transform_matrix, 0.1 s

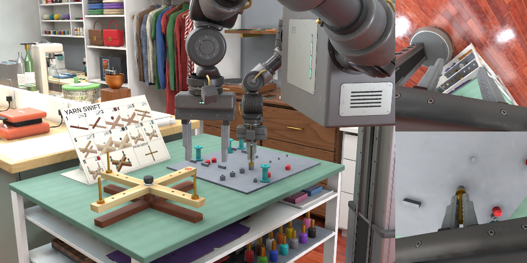R 121 -590 63, 0 1 -100, -94 33 0, 7. L 401 259 335, 0 0 -100, 96 -27 0, 60. Base. Camera 509 1138 600, -10 -97 -24, -99 11 -1
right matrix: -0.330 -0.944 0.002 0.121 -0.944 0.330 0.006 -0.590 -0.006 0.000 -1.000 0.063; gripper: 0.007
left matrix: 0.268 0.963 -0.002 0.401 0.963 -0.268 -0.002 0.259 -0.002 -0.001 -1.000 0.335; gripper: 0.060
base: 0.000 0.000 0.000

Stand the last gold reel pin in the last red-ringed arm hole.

right matrix: -0.330 -0.944 0.002 0.121 -0.944 0.330 0.006 -0.590 -0.006 0.000 -1.000 0.067; gripper: 0.000
left matrix: 0.269 0.963 -0.002 0.401 0.963 -0.269 -0.002 0.259 -0.003 -0.001 -1.000 0.335
